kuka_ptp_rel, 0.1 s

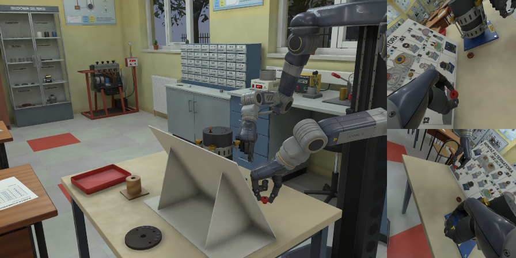R joints 80 22 -100 103 37 -64 -25, 415 -105 898, 1 0 -100, 68 74 0, 10, tips 16 29 124, 15 64 125, 7 44 64, -9 41 58, -21 41 52. L joints 46 53 -80 65 77 -53 -45, 571 187 901, 0 0 -100, -60 80 0, 8, tips 15 -30 124, 16 -62 125, 7 -44 64, -10 -41 58, -21 -41 52. Torso joints 700. Base. Camera 1110 864 1360, -41 -87 -28, -90 43 -3

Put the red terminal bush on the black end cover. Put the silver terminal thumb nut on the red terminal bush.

R: PTP_REL {A1 -4.41, A2 2.05, A3 5.48, A4 2.17, A5 2.07, A6 -3.75, A7 1.91}
R: GRIP(0.0)
R: SET_middle({middle_x 0.1, middle_y 1.0, middle_z -1.5})
R: SET_ring({ring_x -0.9, ring_y 0.7, ring_z -0.7})
L: PTP_REL {A1 -1.67, A2 1.28, A3 -0.06, A4 2.15, A5 -1.53, A6 -0.29, A7 4.91}
L: GRIP(0.0)
L: SET_middle({middle_x 0.1, middle_y -1.0, middle_z -1.5})
L: SET_ring({ring_x -0.9, ring_y -0.7, ring_z -0.7})
